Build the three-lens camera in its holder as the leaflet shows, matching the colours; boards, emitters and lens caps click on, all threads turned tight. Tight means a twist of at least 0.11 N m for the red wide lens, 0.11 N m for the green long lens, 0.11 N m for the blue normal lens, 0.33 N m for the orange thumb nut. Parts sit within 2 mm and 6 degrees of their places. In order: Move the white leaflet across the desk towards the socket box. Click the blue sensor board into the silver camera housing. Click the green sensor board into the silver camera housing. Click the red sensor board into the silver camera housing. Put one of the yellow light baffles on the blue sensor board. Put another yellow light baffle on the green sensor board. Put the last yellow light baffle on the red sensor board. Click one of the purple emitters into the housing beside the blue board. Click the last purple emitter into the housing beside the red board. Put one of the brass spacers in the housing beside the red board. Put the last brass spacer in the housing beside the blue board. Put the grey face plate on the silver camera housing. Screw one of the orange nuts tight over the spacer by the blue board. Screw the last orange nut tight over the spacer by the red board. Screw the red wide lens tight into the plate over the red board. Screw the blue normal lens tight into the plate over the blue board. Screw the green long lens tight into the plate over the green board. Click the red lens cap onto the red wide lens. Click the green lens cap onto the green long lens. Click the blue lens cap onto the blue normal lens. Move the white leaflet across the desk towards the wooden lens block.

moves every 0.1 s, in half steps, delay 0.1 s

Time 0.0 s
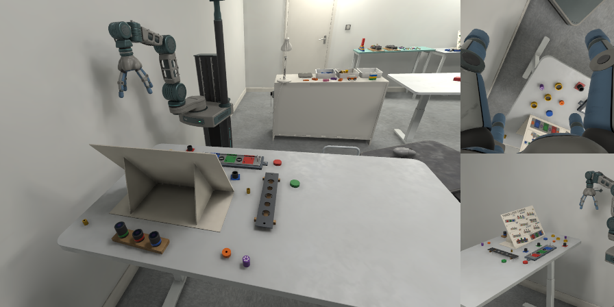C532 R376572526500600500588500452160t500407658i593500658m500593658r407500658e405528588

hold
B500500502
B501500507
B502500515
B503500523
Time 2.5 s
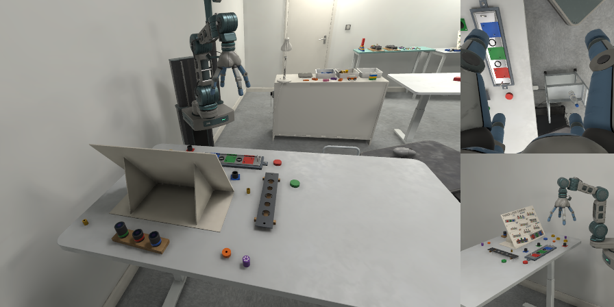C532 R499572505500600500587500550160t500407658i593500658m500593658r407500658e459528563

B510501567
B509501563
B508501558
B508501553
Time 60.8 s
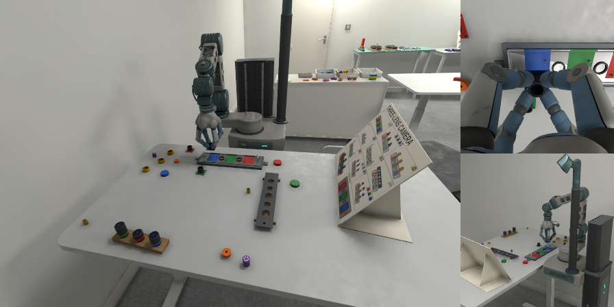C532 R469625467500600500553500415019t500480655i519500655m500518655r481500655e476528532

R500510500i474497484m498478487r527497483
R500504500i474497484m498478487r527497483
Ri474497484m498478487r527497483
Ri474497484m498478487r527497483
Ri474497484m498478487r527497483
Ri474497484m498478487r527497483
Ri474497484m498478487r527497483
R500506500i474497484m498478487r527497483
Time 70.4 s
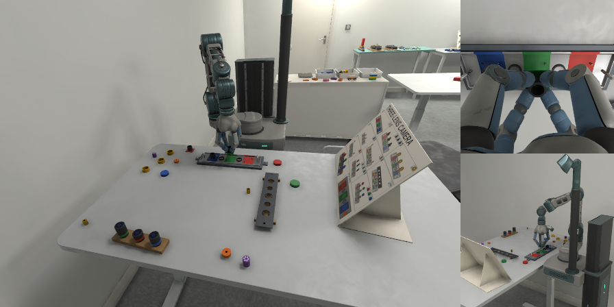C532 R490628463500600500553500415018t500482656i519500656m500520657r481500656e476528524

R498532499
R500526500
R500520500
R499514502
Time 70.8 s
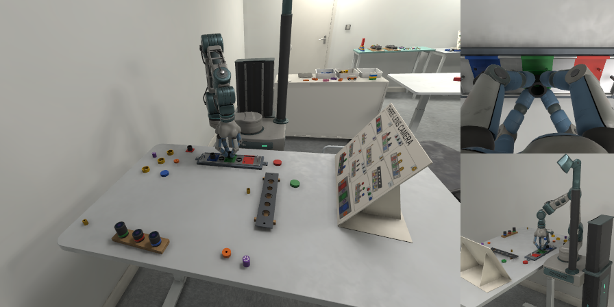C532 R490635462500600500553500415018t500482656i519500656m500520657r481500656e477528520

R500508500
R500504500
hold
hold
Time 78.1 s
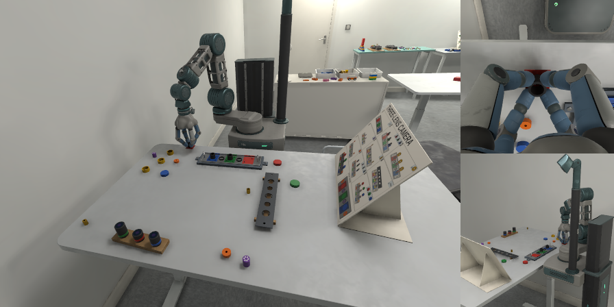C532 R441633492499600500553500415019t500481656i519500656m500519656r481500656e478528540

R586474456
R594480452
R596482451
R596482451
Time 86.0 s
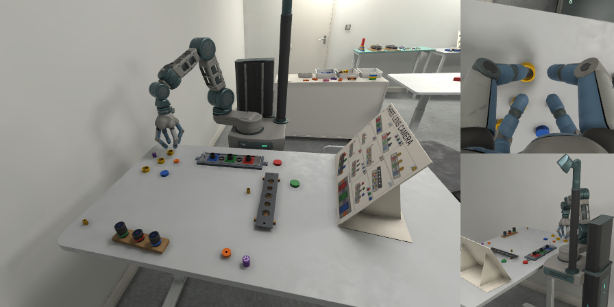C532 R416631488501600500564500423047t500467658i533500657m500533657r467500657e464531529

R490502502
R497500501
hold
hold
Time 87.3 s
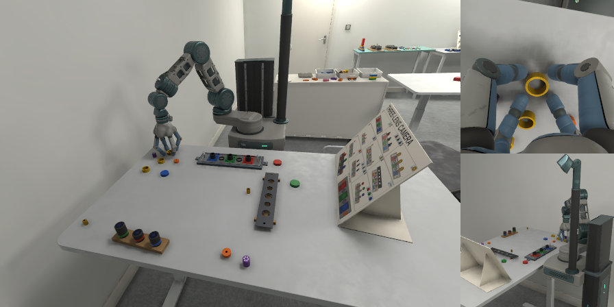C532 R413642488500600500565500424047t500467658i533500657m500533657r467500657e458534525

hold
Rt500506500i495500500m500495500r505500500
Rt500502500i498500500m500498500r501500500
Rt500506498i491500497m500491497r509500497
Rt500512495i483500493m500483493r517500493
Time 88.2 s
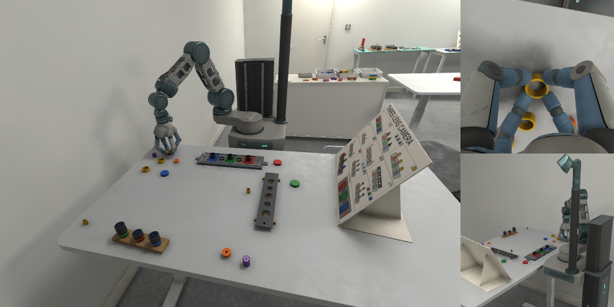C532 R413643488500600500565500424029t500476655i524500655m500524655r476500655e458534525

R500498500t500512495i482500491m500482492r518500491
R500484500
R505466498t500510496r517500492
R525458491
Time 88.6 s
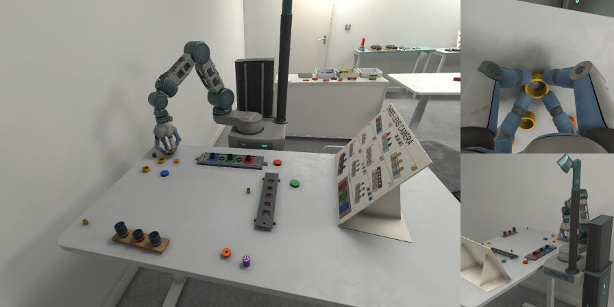C532 R413640488500600500565500424027t500477655i523500655m500523655r476500655e459533526

R551460482
R574468473
R588476465
R593480463
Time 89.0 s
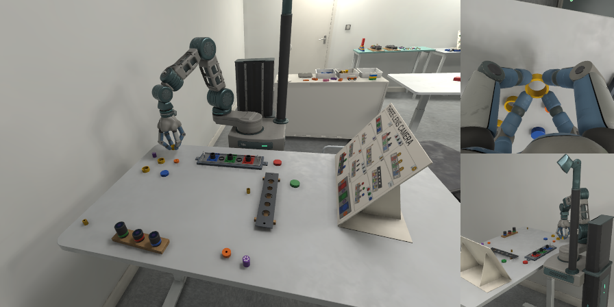C532 R422633484499600499565500424027t500477655i523500655m500523655r476500655e466531529

R593480463
R594480466
R594480466
R595482464501500498500
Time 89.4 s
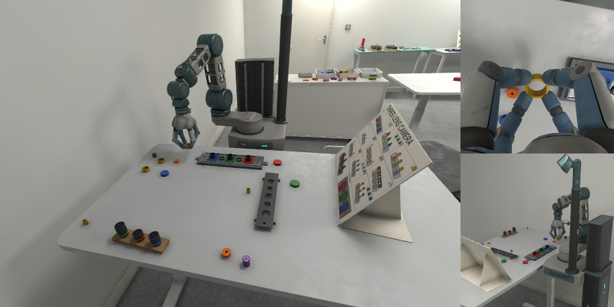C532 R442629477499600500565500424027t500477655i523500655m500523655r477500655e474528532

R593484463
R588492465
R577502471
R550520480
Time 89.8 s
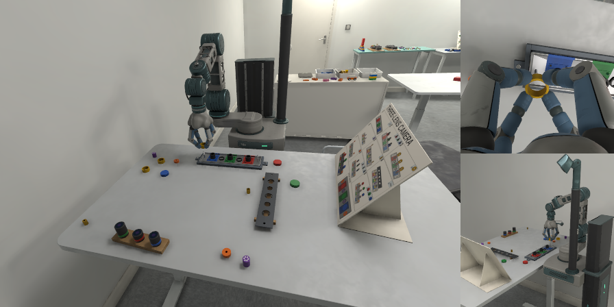C532 R464626469499600500565501424027t500477655i523500655m500523655r477500655e476528532

R524534488
R510532498
R503520499
R500510500
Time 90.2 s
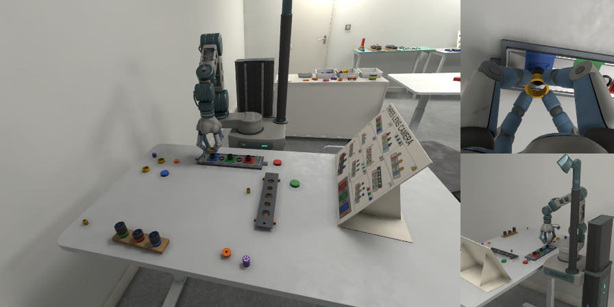C532 R469631467500600500565501424027t500477655i523500655m500523655r477500655e476528528

hold
hold
hold
R500502500
R502506501500502500500
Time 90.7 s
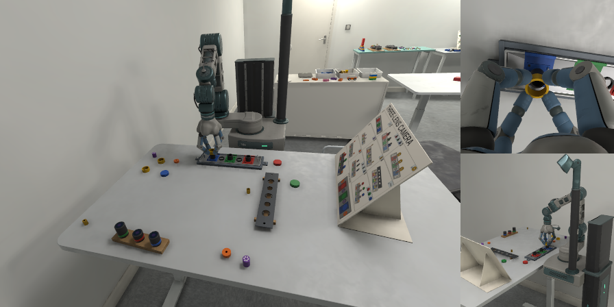C532 R469632467500600500565500424027t500477655i523500655m500523655r477500655e476528527

R502508501500514500500
R500508500500528500500
R500506500500534500500
R500506500500536500500
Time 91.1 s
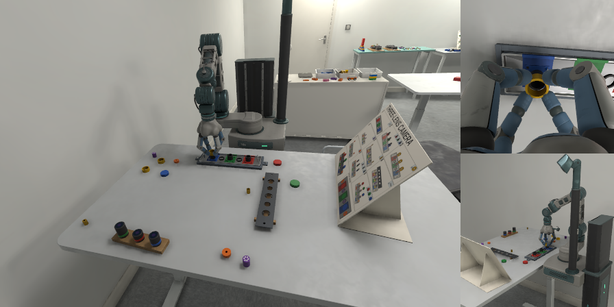C532 R470634467500600500556500417027t500477655i523500655m500523655r477500655e476528526

R499506502500536500500
R499504502500534500500
R500502500500534500500
R501502498500532500500
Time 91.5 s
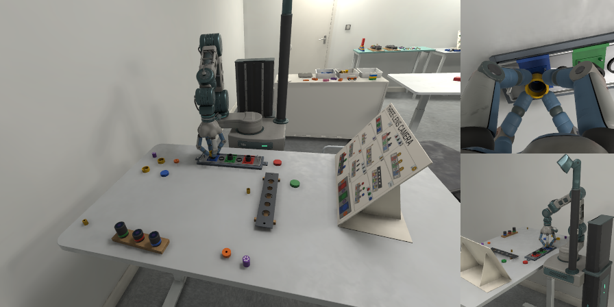C532 R470635467500600500533500406027t500477655i523500655m500523655r477500655e476528526

R500500500500520500500
R500500500
hold
R500500500500500500500
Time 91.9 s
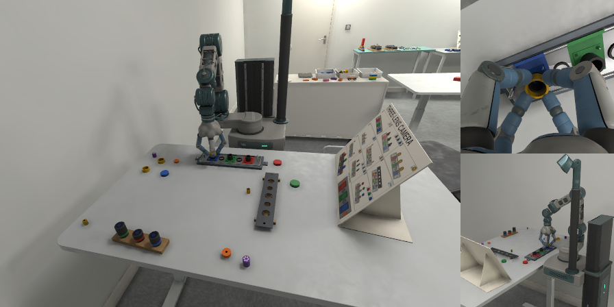C532 R470635467500600500518500402027t500477655i523500655m500523655r477500655e476528525

R500502500
R500510500
R500520500
R500522500
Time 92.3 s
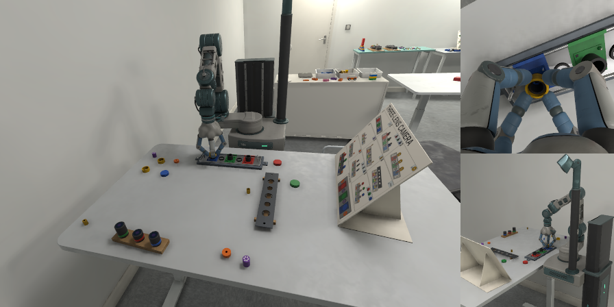C532 R470637467500600500518500402027t500477655i523500655m500523655r477500655e475528524

R500516500
hold
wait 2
Rt500504498i491500496m500492496r509500496
R500500500t500501500i499500500m500501500r499500500
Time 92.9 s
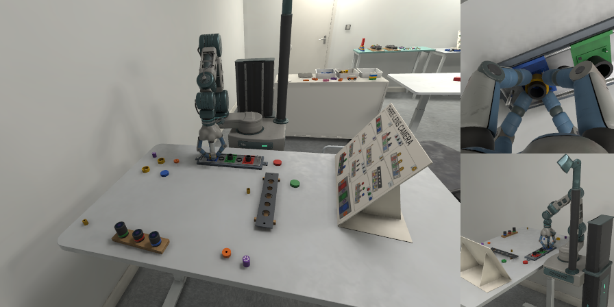C532 R470639467500600500518500402028t500476655i523500655m500523655r476500655e475528523

R500498500t500498500i502500500m500502500r498500500
R500496500t500496500i504500500m500504500r496500500
R500482500t500493500i507500500m500506500r494500500
R496466498t500493501i508500501m500507501r493500501
R482448501t500495502i506500502m500506502r494500502
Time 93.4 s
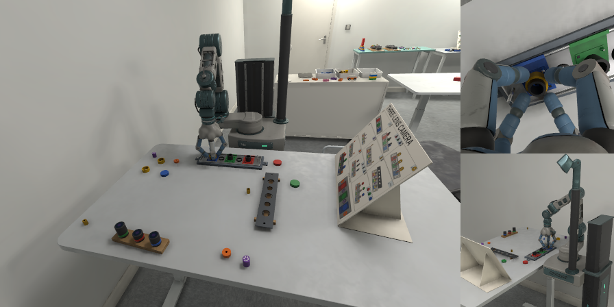C532 R470636467500600500518500402039t500470656i529500656m500529655r471500655e475528524

R461442501500498500500t500497502m500504502
R434452503500496500500t500498501i502500501
R412468502500494500500m500502501
R401488504502494501500i501500500
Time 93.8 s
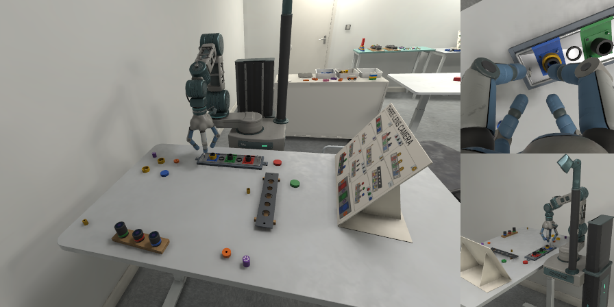C532 R459626467500600500520500402048t500466658i533500657m500533657r466500657e476528530

R398506505502496501500r499500500e473508476
R399514503499496502500
R400516506499494502500
R399518503499494502500
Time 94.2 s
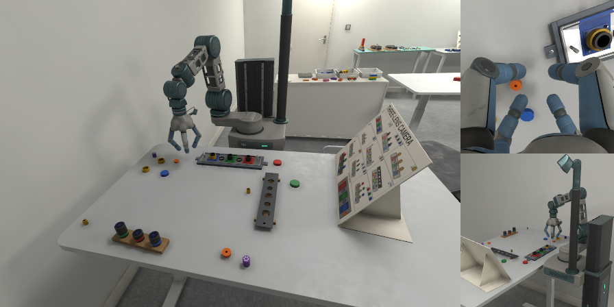C532 R438626468500600500524500403050t500466658i534500657m500534658r466500657e471530525

R400518501499494502500
R407516505499494502500
R417514502
R432512502501496503500
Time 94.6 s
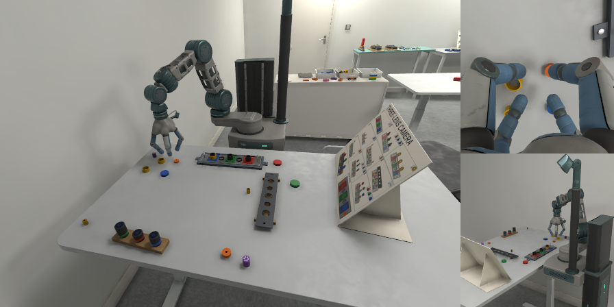C532 R417630469501600500529500404050t500466658i534500657m500534658r466500657e461533518

R447510502
R465506501499498502500
R478504500
hold
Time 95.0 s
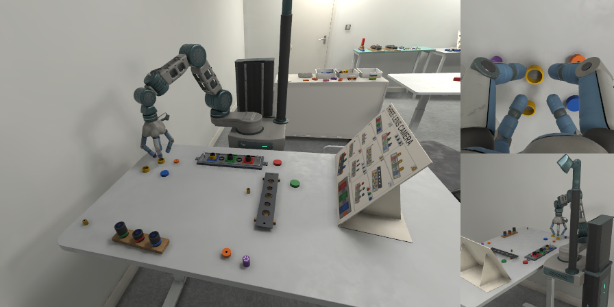C532 R407632469500600500530500405050t500466658i534500657m500534658r466500657e455536514

R498500499
hold
hold
hold
R500516500
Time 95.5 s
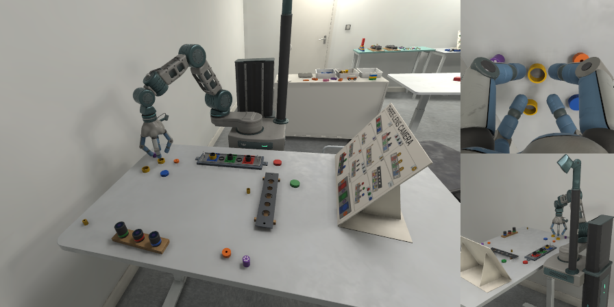C532 R406632469500600500530500405050t500466658i534500657m500534658r466500657e454536514

R500532500
R500542500
R501542498
R501532498
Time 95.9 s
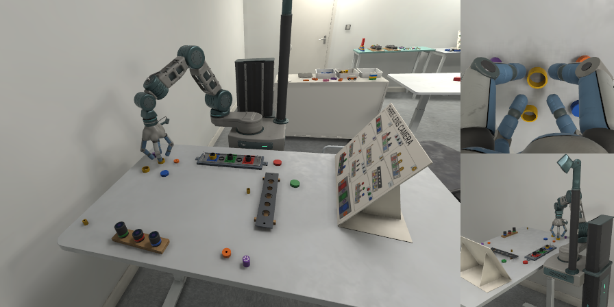C532 R406638469500600500530500405050t500466658i534500657m500534658r466500657e452538512

R500520500
R499508502
hold
R500500500
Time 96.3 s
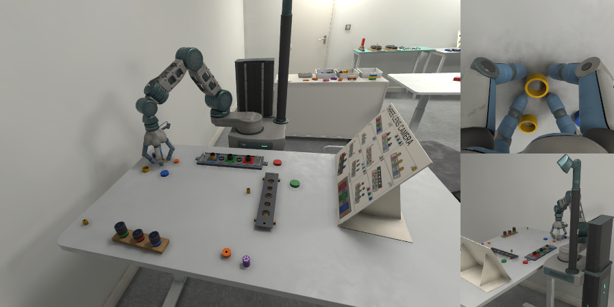C532 R406642469500600500530500405050t500466658i534500657m500534658r466500657e451539511

hold
Rt500506500i495500500m500494500r505500500
Rt500512500i489500500m500488500r511500500
Rt500511500i489500500r511500500
Rt500503499i496500499m500495498r504500499
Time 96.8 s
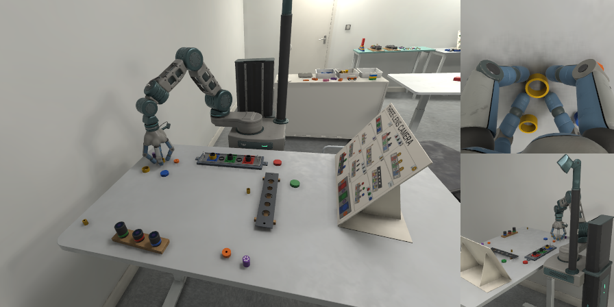C532 R406642469500600500530500405034t500474658i528500657m500527658r472500657e451539511

Rt500507497i489500496m500488495r511500496
Rt500513493i482500491m500480490r518500491
R500498500t500515493i479500490m500478489r521500490
R500482500
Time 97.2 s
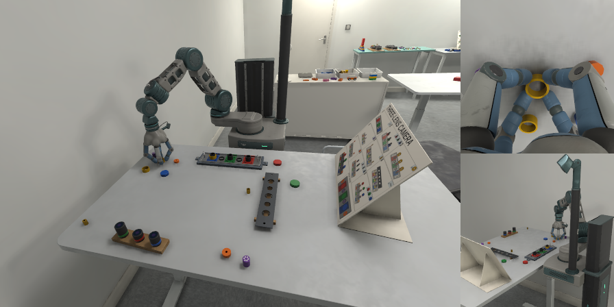C532 R406642469500600500530500405027t500477656i523500656m500524657r476500656e451539511

R505466498t500513494e513494516
R529458497500496500500
R558460496500492500500
R584468492500488500500
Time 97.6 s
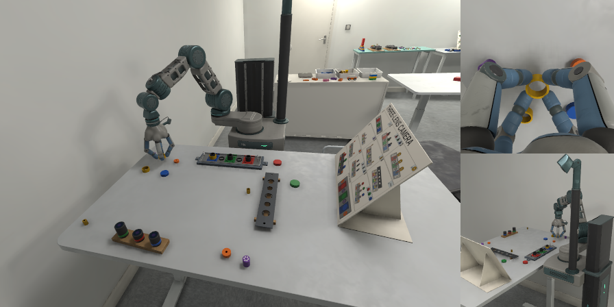C532 R410635469500600500532500405027t500477656i523500656m500524657r477500656e454537514

R597476491500486500500
R603480493501486498500
R603482491501486498500
R603482491501486498500
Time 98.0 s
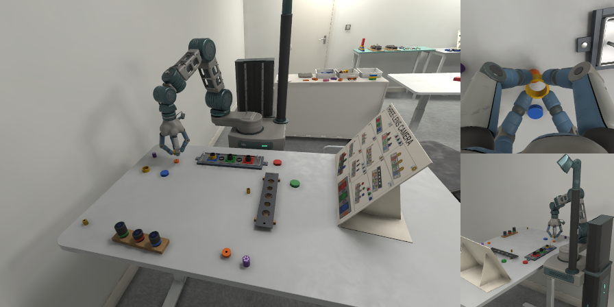C532 R431630467499600500541500409027t500477656i523500656m500523657r477500656e465532520

R603480491501486498500
R603480491501486498500
R604480489501486498500
R604482489501486498500
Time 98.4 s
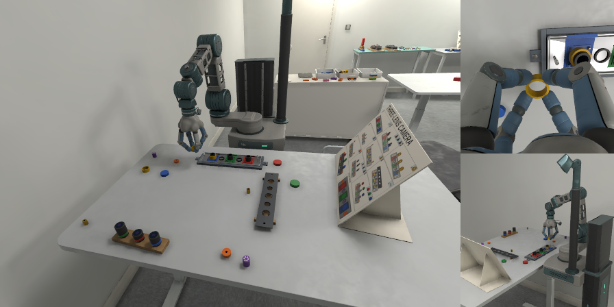C532 R453626465499600500550500414027t500477656i523500656m500523657r477500656e474529526

R603482491501486498500
R603486491501486498500
R603494491501486498500
R597506491501488498500
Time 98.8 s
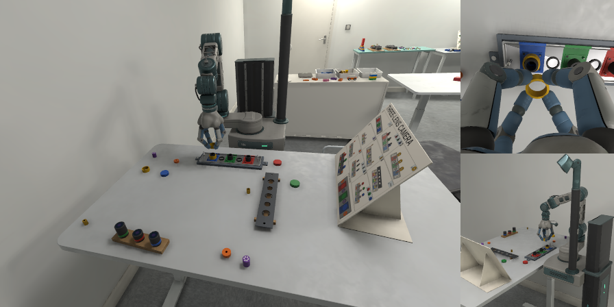C532 R475623464499600500559500419027t500477656i523500656m500523657r477500656e476528530

R584520492501488498500
R554534495
R527542498501496498500e512502472
R509534499
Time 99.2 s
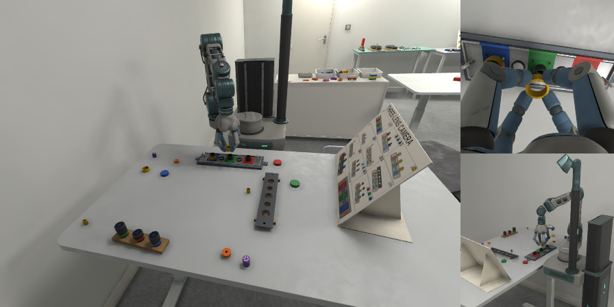C532 R490628462499600500564501423027t500477656i523500656m500523657r477500656e476528525

R504522502
hold
R498504499
hold
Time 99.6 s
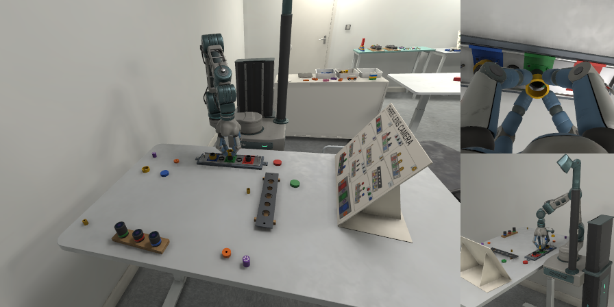C532 R490632462499600500565501424027t500477656i523500656m500523657r477500656e477528522

R500500500
hold
hold
R500504500
R498506499500502500500
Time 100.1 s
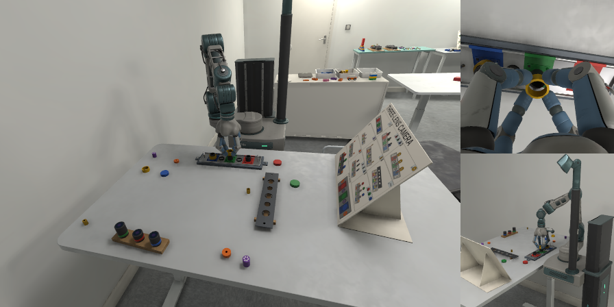C532 R490632462499600500565500424027t500477656i523500656m500523657r477500656e477528522

R498508499500514500500
R500506500500528500500
R500506500500534500500
R500506500498536499500
